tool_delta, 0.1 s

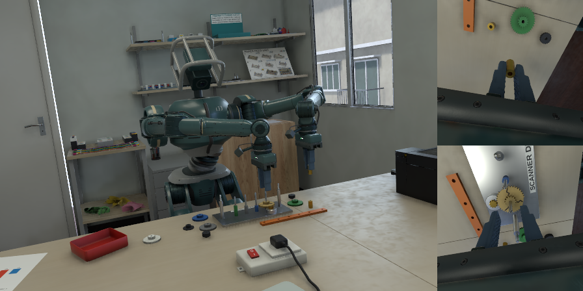R 127 386 1330, 0 100 1, -32 -1 95, 33. L 301 344 1390, 0 100 0, -32 0 95, 14. Base. Camera 1233, -2 17 99, 100 10 0

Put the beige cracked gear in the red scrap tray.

R501500521500500500500 L500500500500500500495 B500500500
